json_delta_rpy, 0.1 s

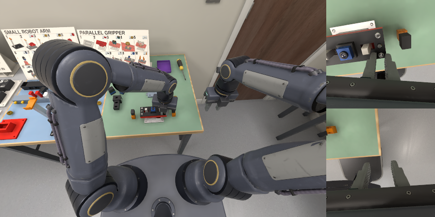R 337 -249 172, 0 0 -100, 0 -100 0, 40. L 382 -38 79, 0 0 -100, -24 -97 0, 16. Base. Head -4 58. Camera 41 -6 671, 53 -4 -85, -7 -100 0

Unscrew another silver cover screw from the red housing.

{"left": {"position": {"x": 0.6, "y": 1.0, "z": -0.1}, "rotation": {"roll": 0.0, "pitch": 0.0, "yaw": -12.5}}}
